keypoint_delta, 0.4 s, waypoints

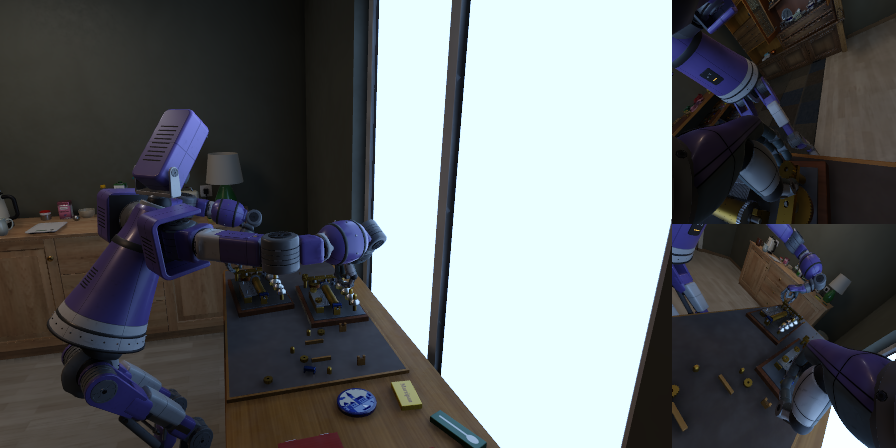R 30 543 1221, 0 100 0, -57 0 82, 0, tips 17 39 106, 20 51 107, 6 43 68, -10 41 61. L -421 652 1663, 1 100 1, 59 -2 81, 27, tips 16 -26 124, 24 -67 125, 6 -68 125, -10 -42 57. Base. Camera 748, 0 27 96, 100 0 0

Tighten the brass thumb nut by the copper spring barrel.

R500500500t500501499i501498499m500500500r500500500 L499501500462500512543499488t499501500i500498500m500499500r500502509
